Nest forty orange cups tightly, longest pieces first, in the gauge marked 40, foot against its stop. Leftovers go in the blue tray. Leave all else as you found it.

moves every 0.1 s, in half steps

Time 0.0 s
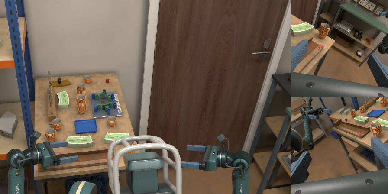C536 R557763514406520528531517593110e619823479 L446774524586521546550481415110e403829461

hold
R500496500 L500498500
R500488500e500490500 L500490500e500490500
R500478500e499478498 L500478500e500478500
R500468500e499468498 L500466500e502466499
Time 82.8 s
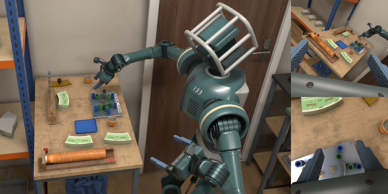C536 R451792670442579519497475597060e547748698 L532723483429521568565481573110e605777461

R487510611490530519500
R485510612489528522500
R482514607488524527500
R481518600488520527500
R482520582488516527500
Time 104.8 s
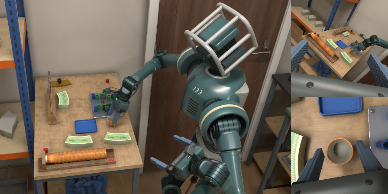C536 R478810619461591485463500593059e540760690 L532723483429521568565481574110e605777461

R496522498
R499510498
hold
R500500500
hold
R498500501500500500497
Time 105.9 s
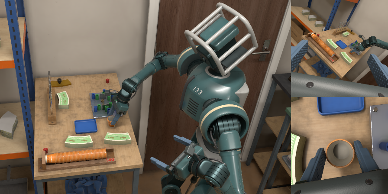C536 R478813618461591484463500593049e540761689 L532723483429521568565481573110e605777461

hold
R500500500500500500497
hold
hold
hold
R500500500500500500497
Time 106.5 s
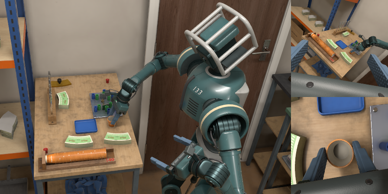C536 R478813618461591484463500593047e540761689 L532723483429521568565481573110e605777461

R500500500500500500496
R500500500500500500509
R500500500500500500497
hold
hold
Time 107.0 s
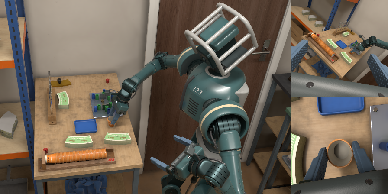C536 R478813618461591484463500593044e540761689 L532723483429521568565481573110e605777461

hold
hold
R500492500
R498476501500500500503
R485460497500502500500
R464456493500506500500
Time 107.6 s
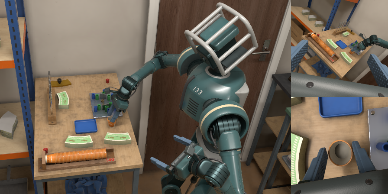C536 R477808618461591485464500593046e539760689 L532723483429521568565481573110e605777461

R441458490500510500500
R426464487500510500500
R419472486500510500500
R416480486500510500500
R419488486500510500500
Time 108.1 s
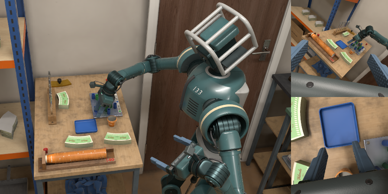C536 R458800615460591488472500596046e527762678 L532723483429521568565481574110e605777461

R429498488500510500500
R445508492500510500500
R465516495501508502500
R482516496
hold
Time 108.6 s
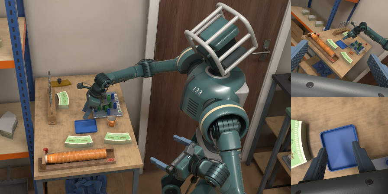C536 R445802613459591492479499598046e520763669 L532723483429521568565481574110e605777461

hold
hold
R508488502498500501514
R521476504
R543470508
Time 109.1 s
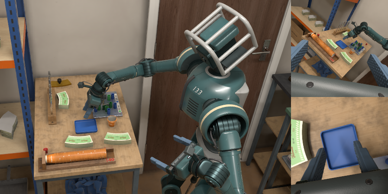C536 R447799613458590491479500598055e521763671 L532723483429521568565481573110e605777461

R561472511
R574476513
R584480514
R587486515
R585494516
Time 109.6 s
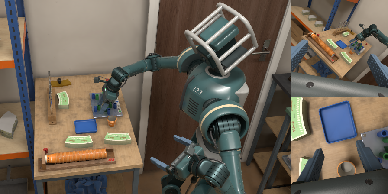C536 R466793617458590491479500598060e530760682 L532723483430521568565481573110e605777461

R579502513
R566510511502502499500
R545516507
R525520504
R511514503
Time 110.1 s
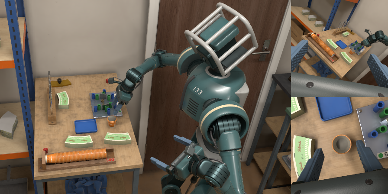C536 R481796619458591492480500598060e538758690 L532723483429521568565481573110e605777461

R503506501
hold
hold
R496516500
R490532499
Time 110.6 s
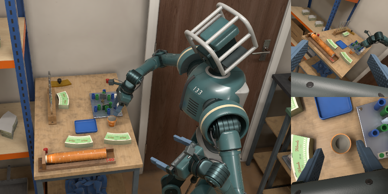C536 R481799619459591492480500598060e538758690 L532723483429521568565481573110e605777461

R487548498
R486552496
R489554497
R492546498
R496534500
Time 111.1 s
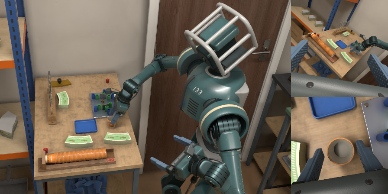C536 R478812618459591492480500598060e539763687 L532723483429521568565481574110e605777461

R496520500
R497510499
hold
hold
hold
R500500500500500500497
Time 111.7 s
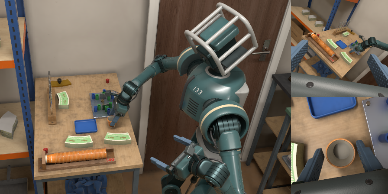C536 R478813618459591492480500598060e540764687 L532723483429521568565481573110e605777461

R500500500500500500496
hold
R500500500500500500497
hold
R500500500500500500497
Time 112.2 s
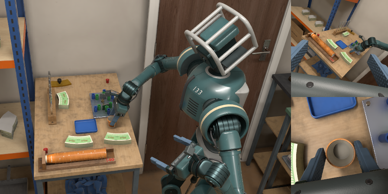C536 R478814618459591492480500598050e540764687 L532723483429521568565481573110e605777461

hold
R500500500500500500497
hold
hold
R500500500500500500497
hold
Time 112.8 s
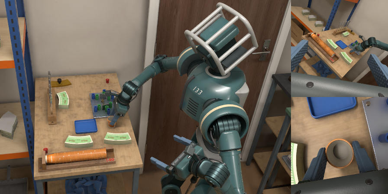C536 R478813618459591492480500598046e540764687 L532723483429521568565481573110e605777461

hold
hold
R500500500500500500497
R500500500500500500496
R500500500500500500509
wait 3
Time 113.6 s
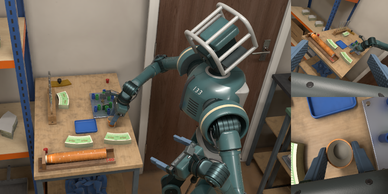C536 R478813618459591492480500598044e540764687 L532723483429521568565481573110e605777461

hold
R498482501
R493466499
R474456494
R453456490
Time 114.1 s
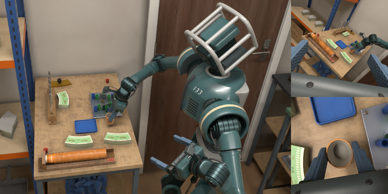C536 R474807618458591492480500598044e538763686 L532723483429521568565481574110e605777461

R434460489
R421468487
R416476486
R416482486
R426492487
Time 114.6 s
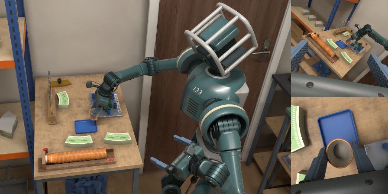C536 R453800614459591492480500598044e525763676 L532723483429521568565481574110e605777461

R436502488
R455512493498500501500
R472516495
R489512497500498500500
R497504499
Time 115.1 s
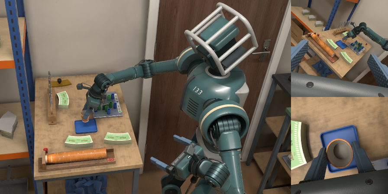C536 R444802613459591491479500598044e520764669 L532723483429521568565481574110e605777461

hold
hold
R500512500
R501524497497502499500
R501536497
R501538497497500499500
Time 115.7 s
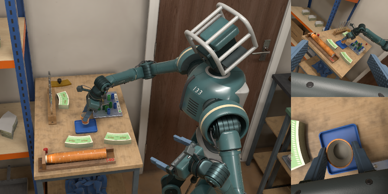C536 R444807613459591490480501598044e521765669 L532723483429521568565481573110e605777461

R501534497
R499524498498500501500
R500516500
R500510500
hold
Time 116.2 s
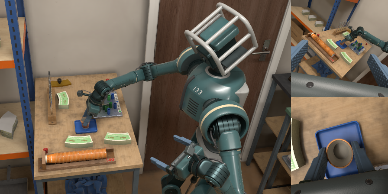C536 R445813612459591489480502598044e522767668 L532723483429521568565481573110e605777461

R500502500
hold
hold
R500502500500500500516
hold
hold
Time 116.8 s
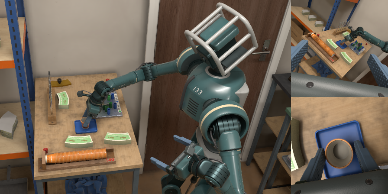C536 R445813612459591489480502598057e522768668 L532723483429521568565481573110e605777461

hold
R503490501
R508472502
R520452503
R532436500
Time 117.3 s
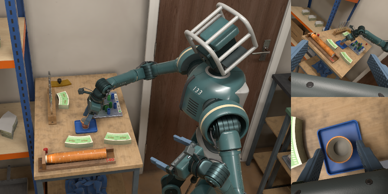C536 R447808612459590489479502598060e522766670 L532723483429521568565481573110e605777461

R545428495
R556426489
R558428488
R555436487
R546450488
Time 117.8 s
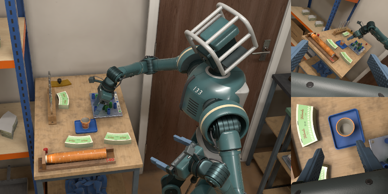C536 R461789610459590489479502598060e523761675 L532723483429521568565481573110e605777461

R535464492
R520478495
hold
hold
hold
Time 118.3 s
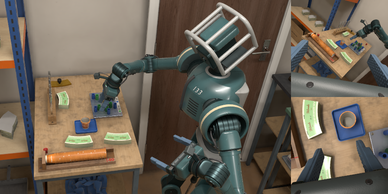C536 R465784609459591489479502598060e523760676 L532723483429521568565481573110e605777461

hold
hold
hold
hold
hold
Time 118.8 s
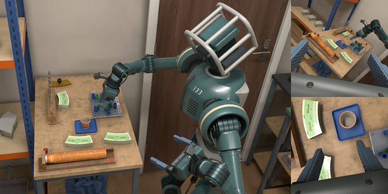C536 R465784609459591489479502598060e523760676 L532723483429521568565481573110e605777461

hold
hold
hold
hold
hold
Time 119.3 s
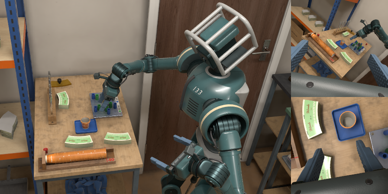C536 R465784609459591489479502598060e523760676 L532723483429521568565481573110e605777461

done
